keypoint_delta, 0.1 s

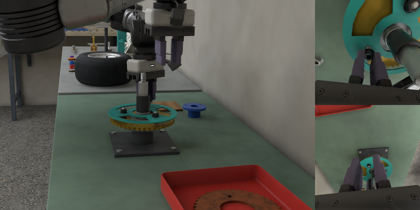R 27 147 908, 0 100 0, -96 0 -30, 23. L -23 293 1157, 5 100 -5, -75 0 -66, 14. Base. Camera 418, 1 27 96, 100 -3 0

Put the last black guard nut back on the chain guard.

R500500500 L500505500505500504495500496 B500500500
